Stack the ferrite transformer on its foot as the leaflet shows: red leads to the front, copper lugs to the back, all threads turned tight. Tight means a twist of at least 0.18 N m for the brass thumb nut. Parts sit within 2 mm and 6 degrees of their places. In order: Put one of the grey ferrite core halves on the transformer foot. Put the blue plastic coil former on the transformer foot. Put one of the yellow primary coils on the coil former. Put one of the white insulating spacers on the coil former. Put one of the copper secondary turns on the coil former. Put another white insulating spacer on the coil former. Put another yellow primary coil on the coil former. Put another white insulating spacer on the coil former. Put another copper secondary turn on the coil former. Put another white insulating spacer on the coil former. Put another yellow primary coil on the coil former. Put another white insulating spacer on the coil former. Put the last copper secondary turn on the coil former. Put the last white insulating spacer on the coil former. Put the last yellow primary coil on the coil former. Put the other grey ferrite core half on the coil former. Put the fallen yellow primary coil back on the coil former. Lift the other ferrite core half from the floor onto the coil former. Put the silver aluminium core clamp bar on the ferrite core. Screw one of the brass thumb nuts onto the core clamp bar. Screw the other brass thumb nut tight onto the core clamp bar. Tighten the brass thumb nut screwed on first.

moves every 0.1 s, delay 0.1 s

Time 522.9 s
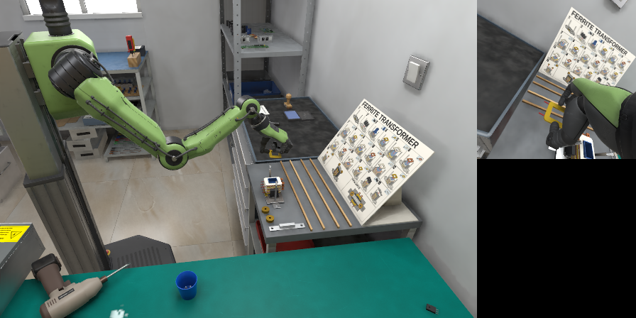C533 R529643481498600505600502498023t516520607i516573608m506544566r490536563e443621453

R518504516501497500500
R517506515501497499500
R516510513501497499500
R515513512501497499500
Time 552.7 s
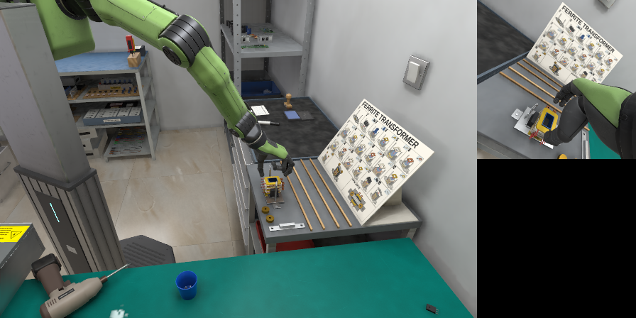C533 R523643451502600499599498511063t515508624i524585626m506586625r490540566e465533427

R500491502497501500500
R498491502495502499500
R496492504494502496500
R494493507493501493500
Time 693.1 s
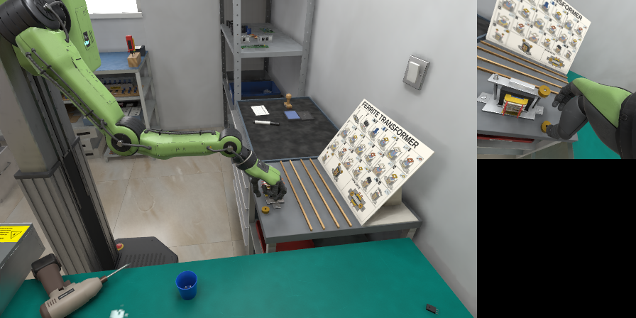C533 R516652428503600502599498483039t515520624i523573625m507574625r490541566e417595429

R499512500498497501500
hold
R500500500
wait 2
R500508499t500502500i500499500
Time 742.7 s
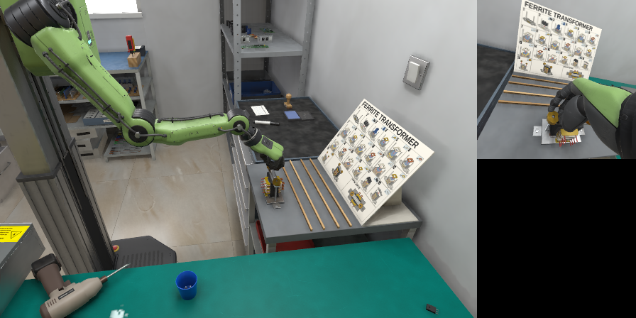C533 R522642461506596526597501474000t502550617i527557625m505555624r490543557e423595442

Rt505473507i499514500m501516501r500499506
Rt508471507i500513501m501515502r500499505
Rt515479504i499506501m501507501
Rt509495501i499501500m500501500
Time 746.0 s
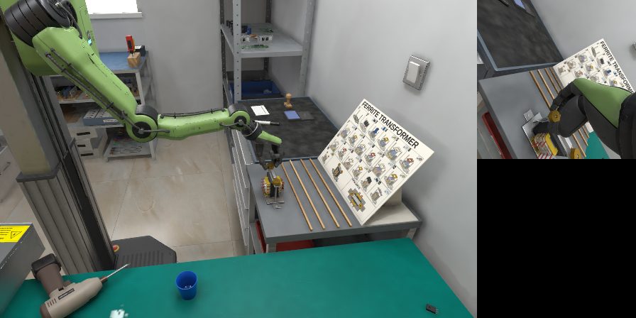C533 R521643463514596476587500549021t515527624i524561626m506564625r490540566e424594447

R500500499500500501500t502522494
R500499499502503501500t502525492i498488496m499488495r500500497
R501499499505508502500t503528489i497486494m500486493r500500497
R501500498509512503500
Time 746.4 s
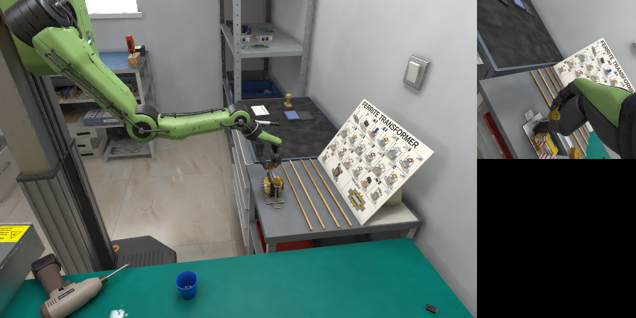C533 R521643463512597477589500546016t515530624i525560625m506562625r490541562e424594446

R501499498511516503500t503529488i497484494m499483493r500500497
R501499498512518503500
R501499498513518502500t504529488r500501497
R501499498513519502500
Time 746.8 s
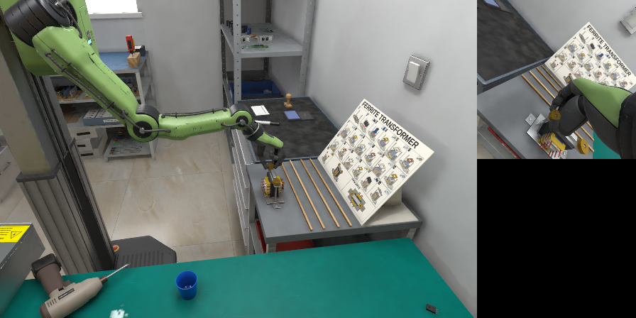C533 R521643463503600492597499523015t513530624i525559625m505561625r490541559e425594445

R501500497513519502500
R501500497513519501500r500501498
R500500498513518500500t506531487i495484493
R500500498512516500500t507535484i495482492m500482491r500501499
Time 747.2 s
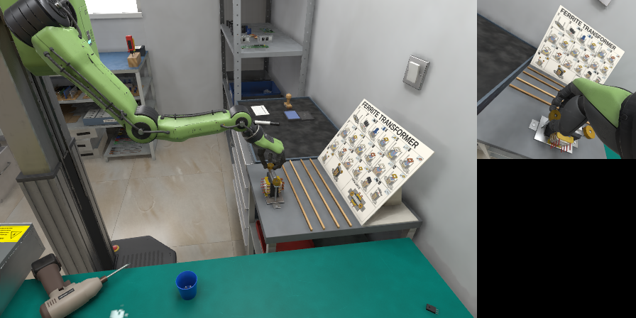C533 R522643462502599511600499495015t513530624i525559625m505560625r490542557e424594443

R500501498510513500500t508539481i495480491m500480490
R500501498508511500500t509541479i495479490m500479489r500501500
R499501498506508501500i495481491
R499501498503505501500t512541479
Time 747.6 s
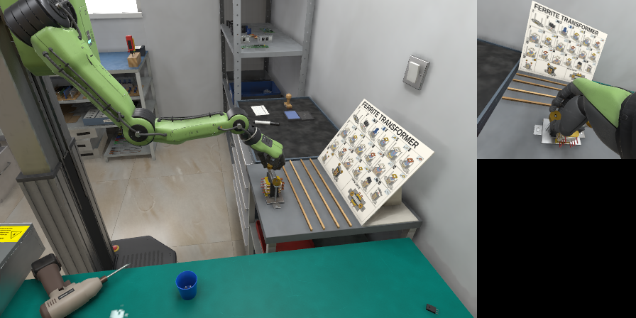C533 R522643463506597524597500477014t510530624i524558625m505561625r490543556e422595442

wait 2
Rt510534485i494484493m499481491
Rt504514496i497494498m500492497
Rt500499500i501500500m500501500
Rt500498500i501501499m500502500
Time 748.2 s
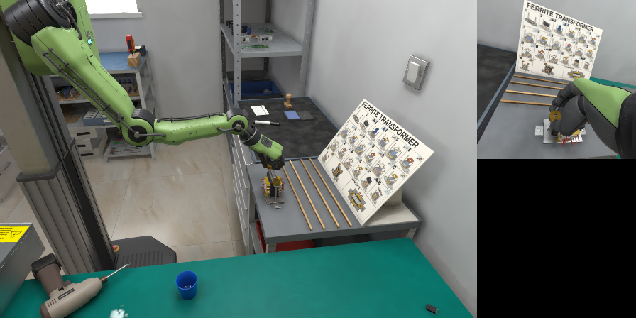C533 R522643462506596526597501475015t511530624i525559625m506562625r490543556e422596442

R500501500500500500500t500497500i500502499m500503500
Rt500497499i500503499m500504500
Rt502492500i500511500m500509500r500498504
Rt503494500i499513500m500507500r500497506
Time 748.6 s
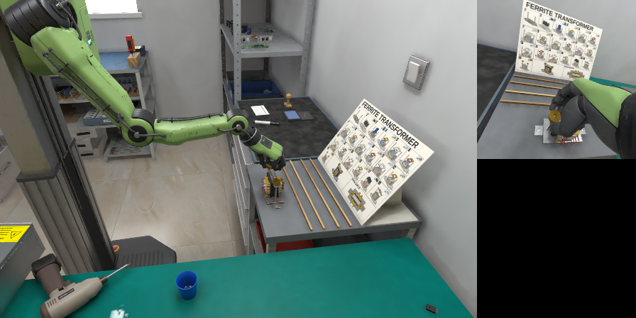C533 R522643462506596526597501474022t510527624i527562625m506565625r490543556e422596442

Rt503496501i497508501r500497507
Rt502500501r500499505
Ri498499500r500500504
R499500501496494500500t501501500
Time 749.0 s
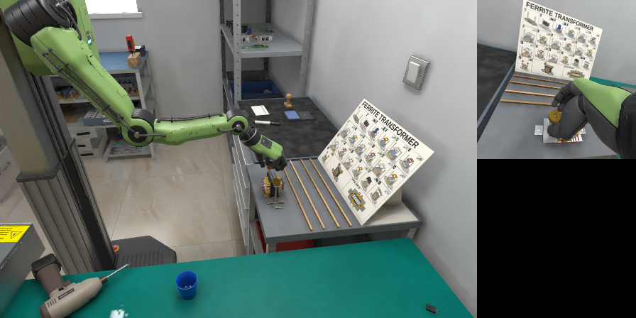C533 R522643462506596526597501474036t514521624i524573625m506572625r490540564e422596442

R499500502491488499500
R499500503486481498500t501500500
R498501504482476498500
R498501504480473498500
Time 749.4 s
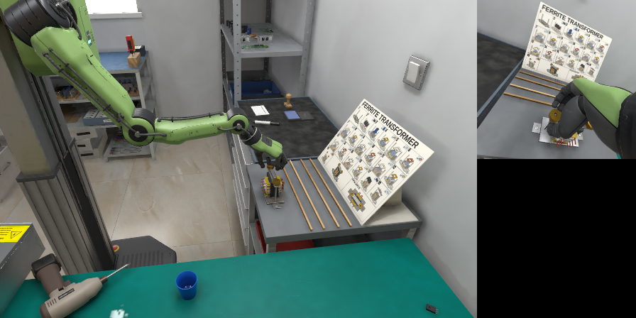C533 R521643462504599511600497496035t515522624i524572625m506572625r490540566e423595444

R499500504480473497500
R500499503481474497500
R501499503483477497500
R501499502488483498500
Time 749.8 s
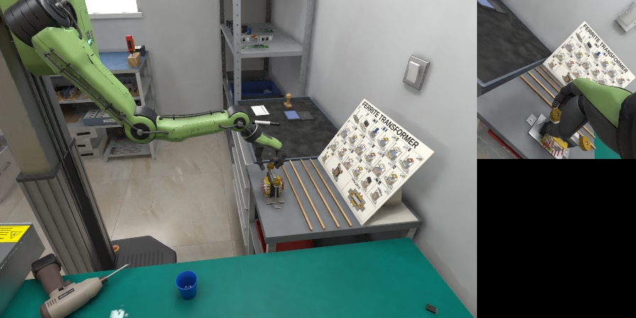C533 R521643463509598484593498536036t515522624i524572625m506572625r490540566e423594446

R501499502492489499500
R500499501496494499500
hold
hold
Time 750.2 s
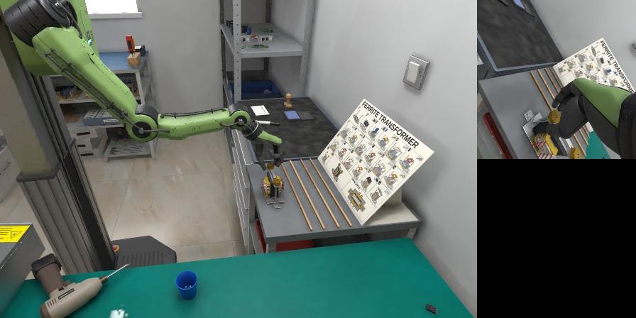C533 R521643463514596476587500549036t515522624i524572625m506572625r490540566e423594446

hold
Rt500505500i500496500m500495500
hold
Rt500505500i500496500m500495500
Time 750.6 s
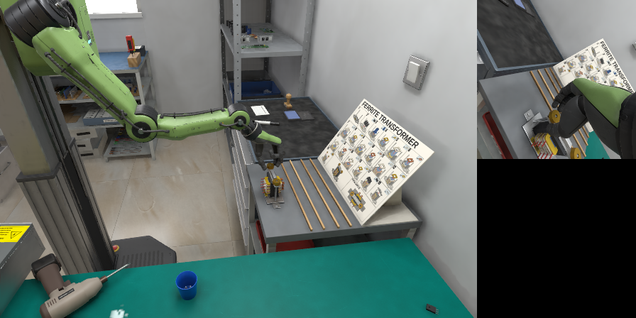C533 R521643463514596476587500549029t515525624i524569625m506568625r490540566e423594446

Rt500504500i500496500m500495500
Rt500504500i500496500m500495500
Rt500499500i500496500m500495500
Rt500499500i500496500m500495500
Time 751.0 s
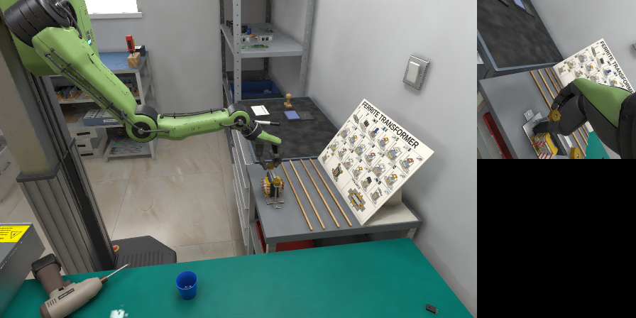C533 R521643463514596476587500549022t515527625i524564625m506563626r490540566e423594446

Ri500496501m500500499
Ri500496500m500501499
Rt501514496i499495498m499493497r500500499
Rt502526491i498490495m499487495r500500497
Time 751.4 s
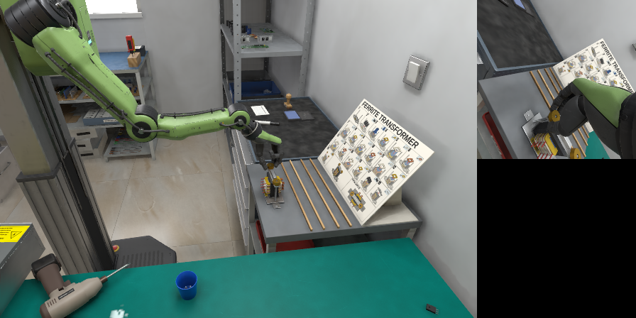C533 R521643463514596476587500549020t515528624i524562626m506562625r490540566e424594447

hold
R500500500501501501500t503526491i498487496m500487495r500500497
R501499500503505502500i498487496r500500497
R501499499507510502500
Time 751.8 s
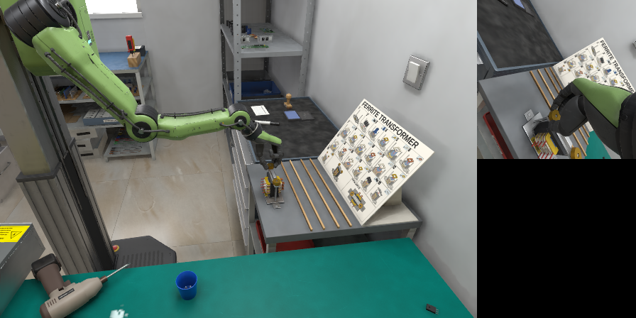C533 R521643463511597477589500546017t514529624i523562625m507561625r490540561e424594446

R501499498510514503500m499487494r500501497
R501499498512517503500t505528489i498488495m499486493
R501500497513518503500t507532487i498486494m498484492r500501497
R500500497513519502500t509535484i498485494m498482491
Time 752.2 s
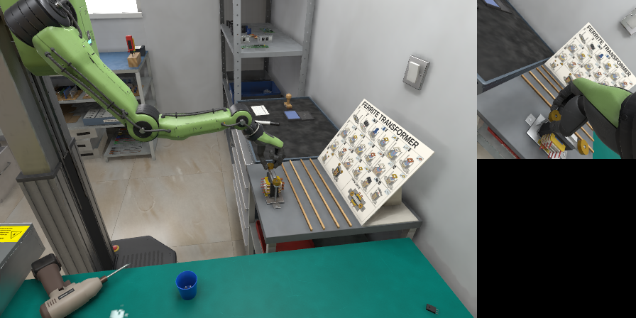C533 R522643463504600492597498524016t510530624i523560624m507561625r490541558e425594445

R500499497513519502500t511537483m499481491r500501498
R500499496513519502500t513536484
R500500497513519501500t514535484m499480490r500501499
R499500498513518501500t515535484i496485494m495479489r500501499
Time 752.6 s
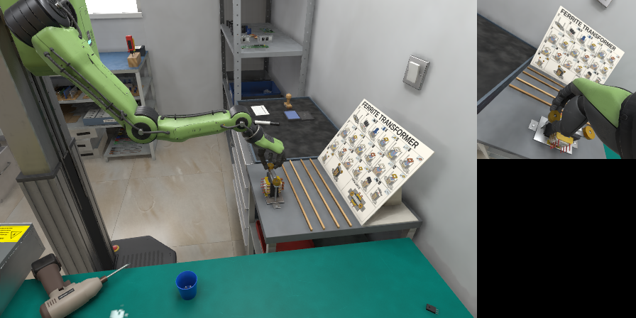C533 R522643462502599511600499496015t507531623i525559624m511562625r490542556e424594443

R499500498511515500500t517535484
R499500498509512500500t520534484
R499501497507510500500
R499501496505507501500t524535484
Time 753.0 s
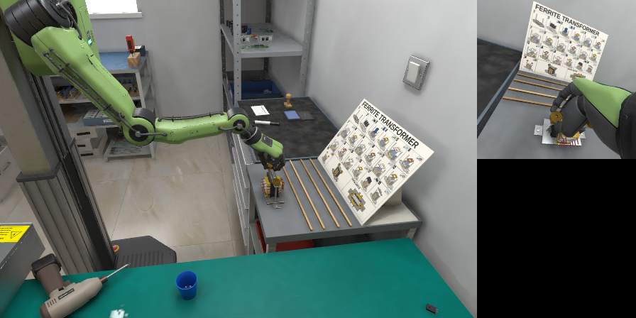C533 R522642463506597524598500478015t503531622i523558624m500563625r490543556e422595443

R499501497502504501500
hold
hold
Rt509522493i499493497m505485494
Rt501502500i500499500m501499500
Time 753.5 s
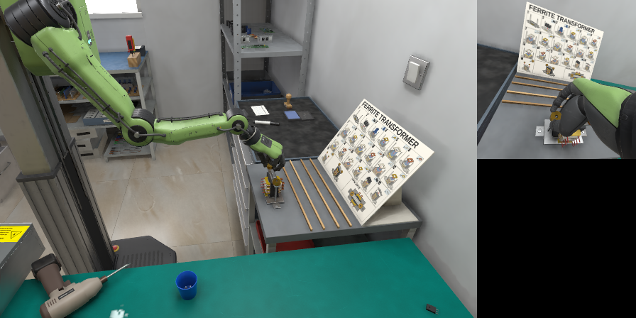C533 R522642463507597525597500476016t512530624i523558624m500563626r490543556e422596442

Rt499499500i500501500m499501500
R500501497t499497500i499502500m497503500
Rt500496500i499503500m498504500
Rt501493500i500507500m499508500r500499502
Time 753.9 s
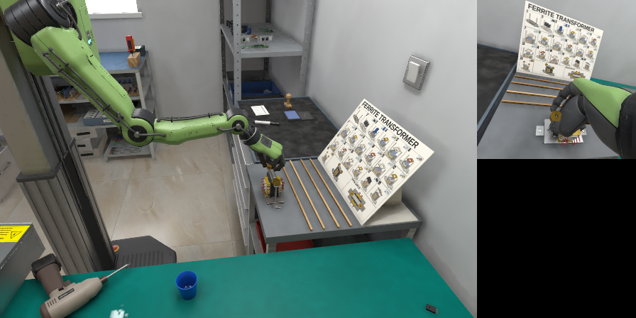C533 R522643463506597525597501475022t511527624i524562625m500565626r490543556e422596442

Rt503492500i500512500m503512500r500499505
Rm506512499r500499505
Rt502498500i500506500m505505499r500499505
Ri500501500m504498500r500499505
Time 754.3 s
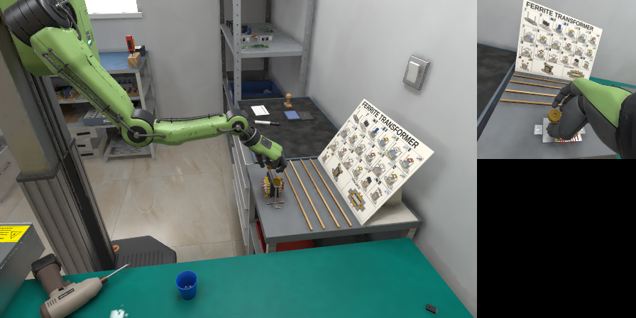C533 R521643462506597525597501475042t514519624i523574625m504578625r490542560e422596442

Rm502496500r500499504
Rr500499503
Rt501500500
hold
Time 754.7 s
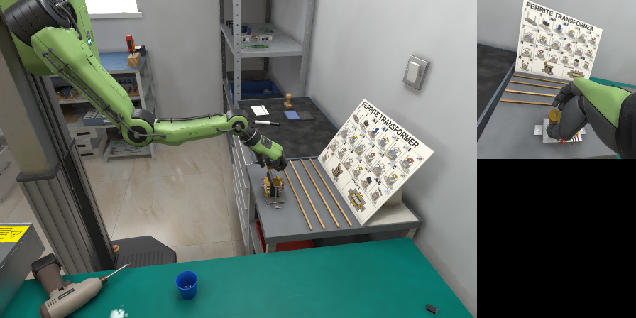C533 R521643462506597526597501475040t515520624i523574625m506575625r490540566e422596442

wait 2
R500491500t500502500i500498500m500497500
R500483499499499500500t500506500m500498500
R501483493494494499500t500502500m500498500
R502487486488489499500t501508499i500496499m500496499r500500499
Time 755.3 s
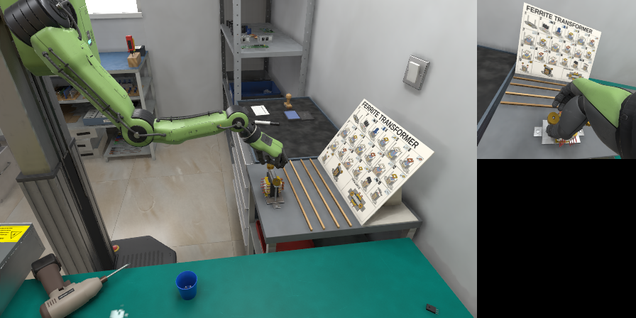C533 R522638461506597524597500476034t515523624i523572625m506572625r490540566e422595441

R503492482484485499500t500498500i501500500m500499500r500500501
R503497482483483498500r500500501
R502500483482482498500i500502501m500502501
R502501482482482499500
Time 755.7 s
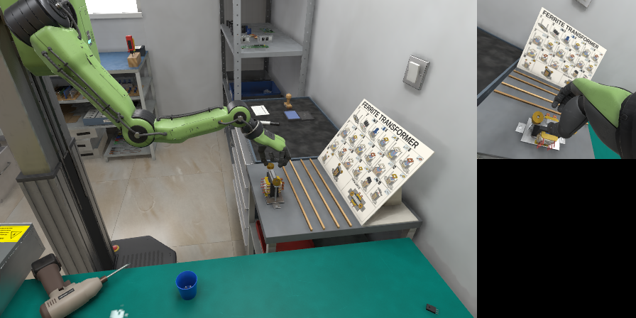C533 R523636453505600502600495500034t515523624i524572625m506571625r490540566e424595438

R502502482482482499500
R502504482482482499500
R502508482483484499500
R502511483486486499500
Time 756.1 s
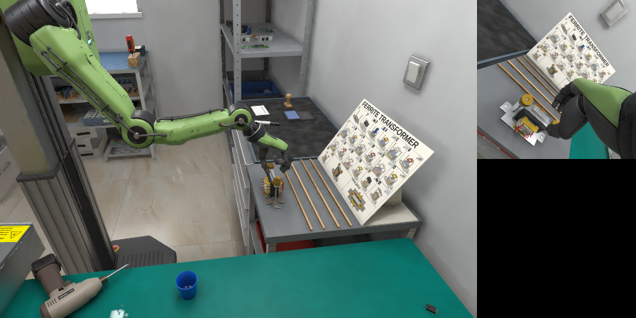C533 R524637444510597477596497528036t515522624i524572626m506572625r490540566e424594436

R501514489491492500500
R500515496497496500500
R500509500
R499503501500500500500
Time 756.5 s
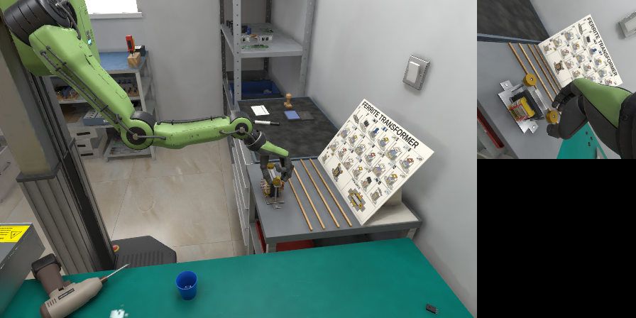C533 R524643440513594468592500538036t515521624i524572626m506572625r490540566e424594435

hold
R500500500
hold
Rt500504501i500495500m500496500
Ri500494500m500495500
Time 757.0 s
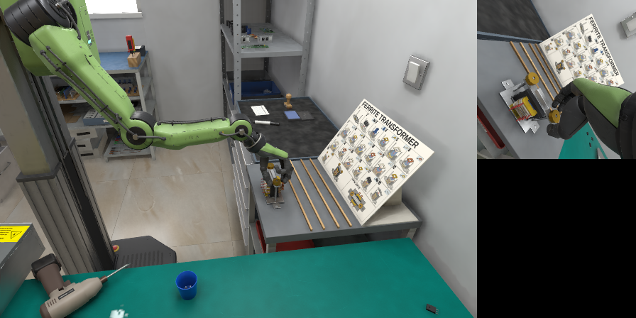C533 R524643440513594468592500538034t515522624i524571626m506571625r490540566e424594435

Rt500505500i500494500m500495500
Rt500506500i500494500m500495500
Rt500506500i500494500m500495500
Rt500502500i500494500m500495500
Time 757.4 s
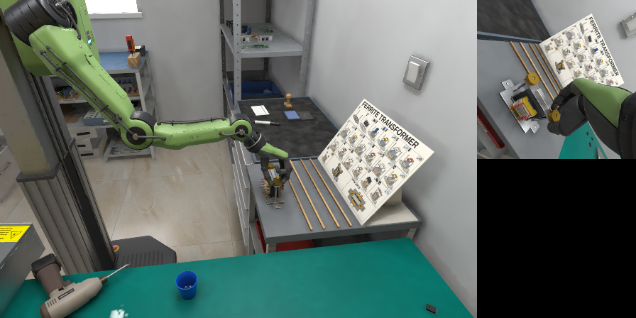C533 R524643440513594468592500538021t515528625i524563626m506564625r490540566e424594435

Rt500499500i500499500m500495500
Rt500509498i499495499m500497499r500500499
Rt502524492i498489496m499492496r500500497
Rt504536485i497483493m499486492
Ri497483493r500500497
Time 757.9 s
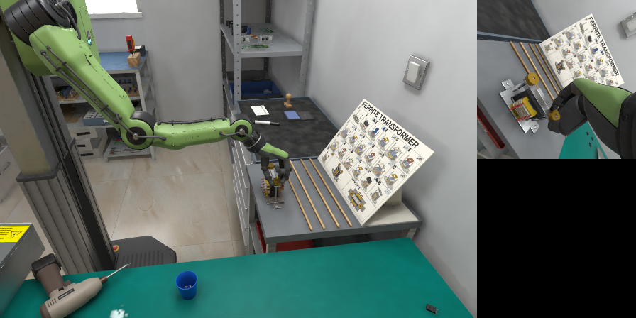C533 R524643440513594468592500538017t516530624i524561626m506562625r490540564e424594435

R501500500503504500500t503534486i497482493m500485493r500500497
R501499499507509501500t503534485r500500497
R501499498510514501500t504535485r500500497
R501499498512517502500t505536484m498484492r500501497
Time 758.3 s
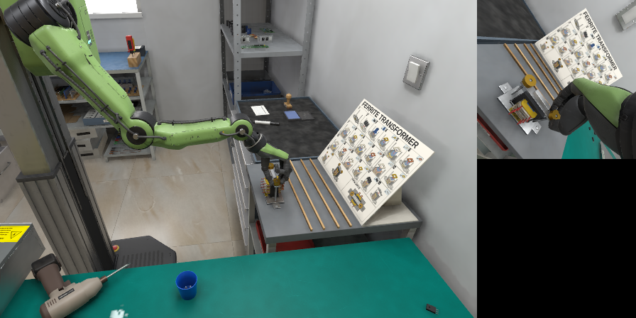C533 R524643440509597475596498527016t514530624i523560625m507562625r490540560e425594435

R501499497513519502500i497482493m498483492
R501499496514519501500t507537482m499482491r500501497
R501499497514520500500t509537483r500501498
R501499497514520500500
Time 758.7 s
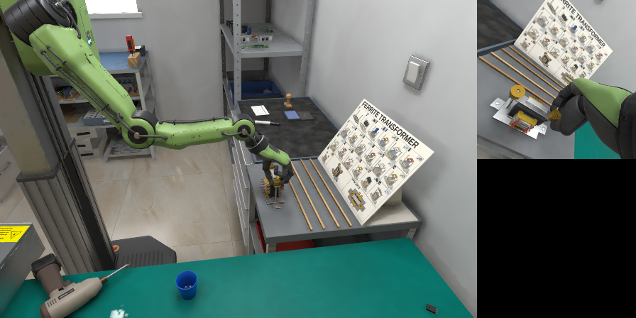C533 R524643440502600494600498498015t510531624i524560625m507562625r490542557e426593433

R501499496514520499500
R500499496513519499500t513537483r500501499
R499499497512517499500
R499500497510515498500t515537482i496483492
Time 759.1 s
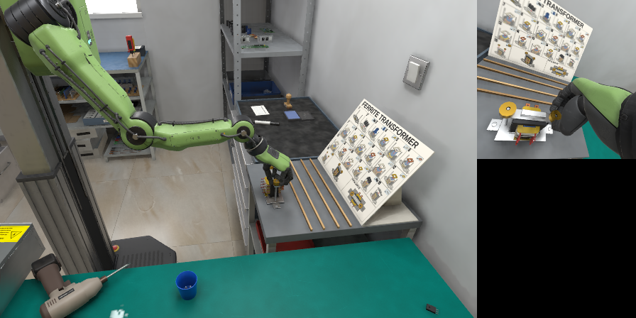C533 R524643440504599513595500470015t509531624i524559625m508562625r490543556e425593432

R499500497508512498500
R500500498506508499500
R500500499503505500500t515537483i496481492
hold
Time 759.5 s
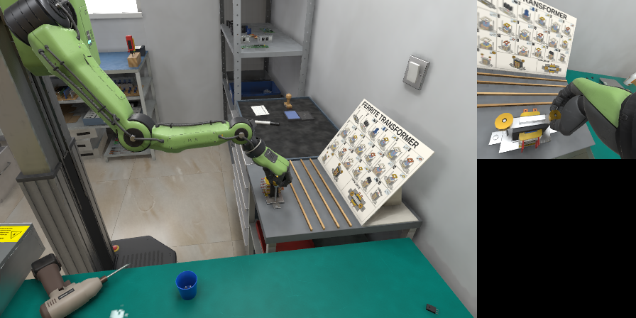C533 R524643439508597521591501458015t512531624i524560626m507562624r490543556e424594431

hold
Rt510529488i497485494m498487495
Rt503510497i499495498m499495498
Rt500499500i499501500m500501500
Rt499498500i499502500m501502500
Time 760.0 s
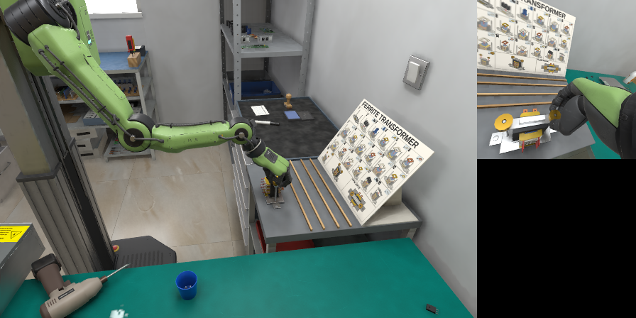C533 R524643439508597521591501458017t512530624i525561626m507562624r490543556e424594431

Rt500497500i499503500m501503500
Rt500497500i500504500m501504500
Rt502492500i500511500m500511501r500498504
R500500500t503494500i499508500m499509501r500499505
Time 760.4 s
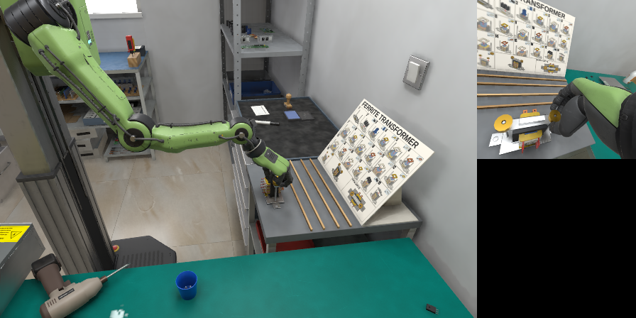C533 R524643439508597521591501458025t512526624i525565626m508566624r490543556e424594431

Rt503497500m499504501r500499505
Rm499499500r500499506
R500500500499499500500r500499505
R499500502495493500500
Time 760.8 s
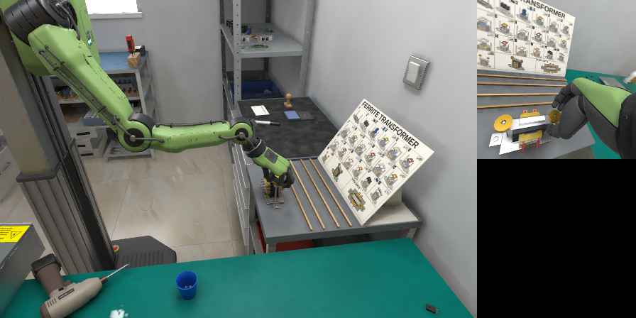C533 R524643439508597521591501458036t515521624i524572626m507572625r490541563e424594431

R498501503490486500500r500500502
R498501504485479500500
R498501505481474500500
R499500505479471500500
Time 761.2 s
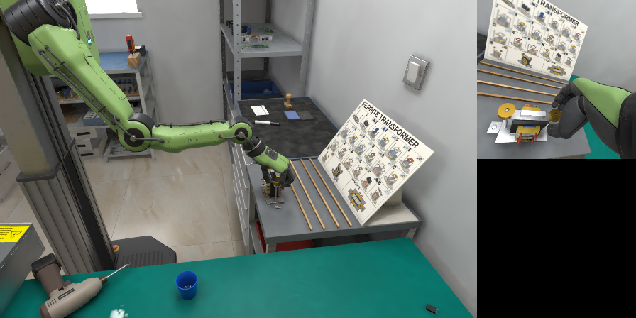C533 R524643440505600505598496481036t515521624i524572626m506572625r490540566e424594432

R500500504479471500500
R501500503480474499500
R501500503482477499500
R500499502486482499500
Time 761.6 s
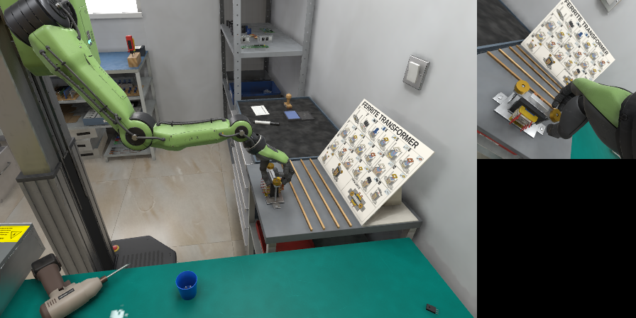C533 R524643440509597478597496523036t515521624i524572626m506572625r490540566e424594434

R500499501491488500500
R500500501496494500500
hold
R500500500500500500500
